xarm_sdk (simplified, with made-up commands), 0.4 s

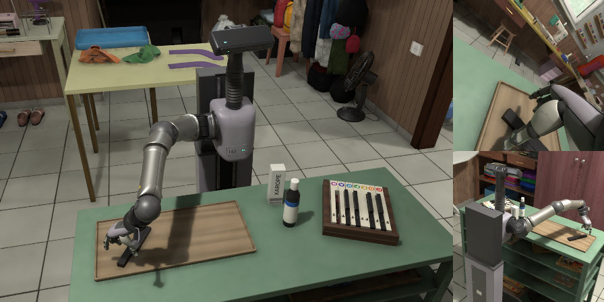R 534 -460 64, 0 -1 -100, -48 -88 0, 57, tips 12 -9 104, 12 85 105, 5 36 63, -8 34 55. Base. Camera 1377 -358 945, -81 20 -55, 23 97 2
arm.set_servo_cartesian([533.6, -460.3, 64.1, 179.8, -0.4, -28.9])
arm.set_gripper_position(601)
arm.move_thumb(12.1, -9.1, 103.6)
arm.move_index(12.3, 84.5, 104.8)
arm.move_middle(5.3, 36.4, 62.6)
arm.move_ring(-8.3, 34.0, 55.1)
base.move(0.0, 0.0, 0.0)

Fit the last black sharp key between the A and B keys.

arm.set_servo_cartesian([533.3, -459.9, 55.2, 179.9, 0.2, -28.9])
arm.set_gripper_position(301)
arm.move_thumb(12.6, 11.7, 104.5)
arm.move_index(12.5, 62.6, 105.0)
arm.move_middle(5.1, 36.6, 62.2)
arm.move_ring(-8.3, 33.8, 54.4)
